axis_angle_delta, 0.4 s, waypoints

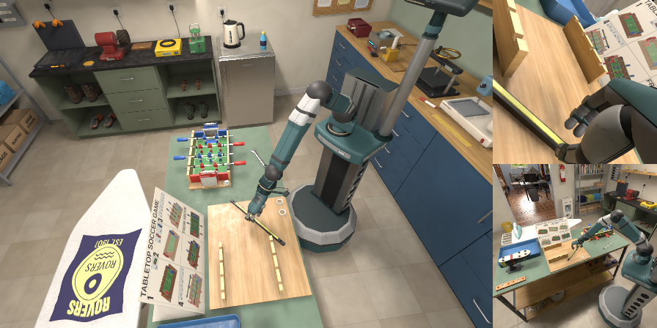R 676 84 51, 5 -3 -100, 99 16 5, 20, tips 15 29 124, 21 64 125, 4 64 125. Base. Camera 1021 562 1053, -37 -57 -74, -81 59 -4

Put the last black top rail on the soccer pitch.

position: 0.1 0.0 -2.4; rotation: -0.12 -0.96 0.26 0.7; thumb: 0.0 0.0 0.0; index: 0.0 0.0 0.0; middle: 0.0 0.0 0.0
base: 0.0 0.0 0.0
